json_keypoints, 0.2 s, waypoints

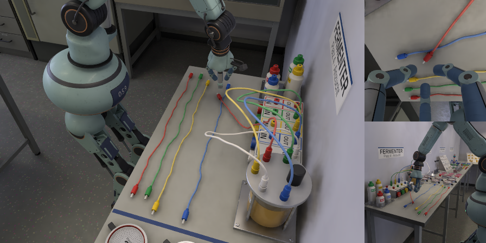R 454 82 105, 3 25 -97, -75 -63 -19, 31, tips 0 -24 147, 20 12 147, -20 12 147. Base. Camera 602 -827 756, -23 69 -69, 95 31 -1
{"arm": {"points": [450.6, 51.5, 220.7, 473.7, 98.1, 109.5, 435.3, 65.6, 99.8], "thumb": [0.0, -23.9, 146.5], "index": [20.2, 11.8, 146.9], "middle": [-20.3, 11.8, 146.7]}, "base": [0.0, 0.0, 0.000]}

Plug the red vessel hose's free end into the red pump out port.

{"arm": {"points": [458.3, 53.5, 181.5, 471.7, 105.3, 71.1, 431.5, 74.7, 63.7], "index": [21.7, 12.1, 146.7], "middle": [-20.3, 11.7, 146.8]}, "base": [0.0, -0.1, 0.000]}
